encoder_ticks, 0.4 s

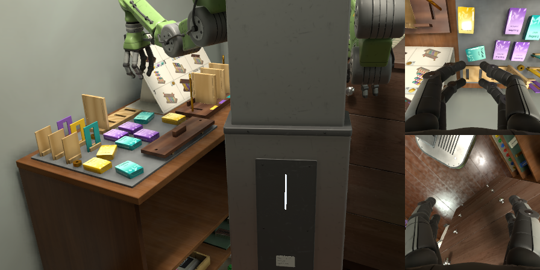R joints 0 -36 57 94 113 156 84, 368 -195 149, -1 0 -100, 87 50 0, 126, tips 18 -74 147, 18 74 147, -18 74 147, -18 -74 147. L joints 46 0 57 55 121 147 53, 402 526 183, 1 -1 -100, -93 37 -1, 24, tips 18 20 147, 18 -20 147, -18 -20 147, -18 20 147. Torso joints 765. Base. Camera -1168 -39 672, 89 20 -41, 19 -98 -7
2045,1641,2700,3116,3338,3820,2999,126,18,-74,147,18,74,147,-18,74,147,-18,-74,147,2570,2053,2693,2677,3428,3721,2655,24,18,20,147,18,-20,147,-18,-20,147,-18,20,147,765,0,0,2048

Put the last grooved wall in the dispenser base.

2044,1642,2700,3116,3338,3820,2999,126,18,-74,147,18,74,147,-18,74,147,-18,-74,147,2709,2143,2627,2619,3472,3656,2570,24,18,20,147,18,-20,147,-18,-20,147,-18,20,147,765,0,0,2048
